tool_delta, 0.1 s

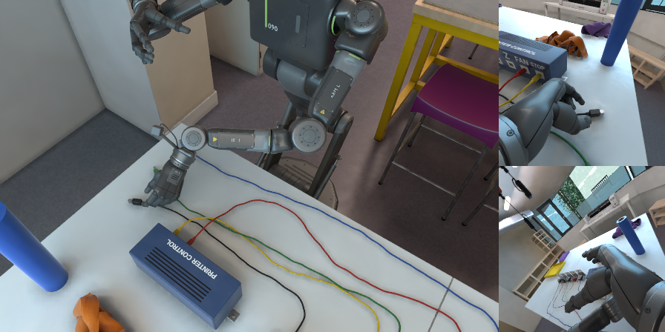R -202 526 792, 78 18 -60, -60 -9 -80, 96, tips 15 -12 123, 21 106 124, 4 106 125, -13 107 122, -28 104 102. L -315 915 619, -69 72 1, 1 -1 100, 16, tips 15 -25 124, 15 -68 125, 6 -43 74, -10 -40 66, -21 -39 59. Base. Camera 953, -2 78 62, 100 3 0

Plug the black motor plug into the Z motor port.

R500500500500500500500 L500500505500501501499t500500500i500500500m500500500r500500499l500500500 B500500500
